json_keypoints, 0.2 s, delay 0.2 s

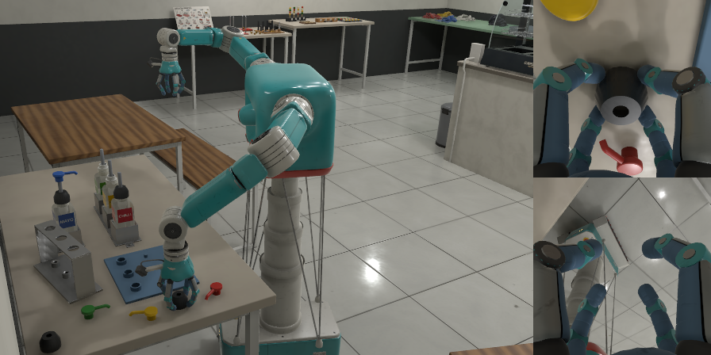R 399 -423 297, -1 0 -100, -93 -36 1, 49, tips 0 -31 123, 31 0 123, 0 31 123, -31 0 123. L 373 588 14, -1 1 -100, 88 -48 -1, 40, tips 0 27 124, 28 0 123, 0 -27 124, -27 0 123. Base. Camera 331 1715 825, -14 -91 -39, -99 14 2
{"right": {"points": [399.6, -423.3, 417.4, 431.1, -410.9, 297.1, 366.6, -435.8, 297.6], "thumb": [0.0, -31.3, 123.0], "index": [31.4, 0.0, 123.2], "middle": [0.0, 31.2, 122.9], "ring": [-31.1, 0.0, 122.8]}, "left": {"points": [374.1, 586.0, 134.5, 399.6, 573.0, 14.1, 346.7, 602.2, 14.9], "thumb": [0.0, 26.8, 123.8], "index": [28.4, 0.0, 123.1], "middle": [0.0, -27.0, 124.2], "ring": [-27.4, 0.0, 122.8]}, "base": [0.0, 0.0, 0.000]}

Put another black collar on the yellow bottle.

{"right": {"points": [399.8, -423.3, 417.2, 431.2, -410.9, 297.0, 367.0, -435.7, 297.4], "thumb": [0.0, -30.9, 122.9], "index": [31.0, 0.0, 123.2], "middle": [0.0, 30.5, 122.7], "ring": [-30.6, 0.0, 122.7]}, "left": {"points": [374.4, 585.4, 143.8, 393.4, 576.5, 23.6, 354.4, 597.7, 24.0], "thumb": [0.0, 18.0, 120.5], "index": [17.3, 0.0, 119.8], "middle": [0.0, -13.5, 119.0], "ring": [-17.2, 0.0, 119.5]}, "base": [0.3, 0.0, 0.000]}
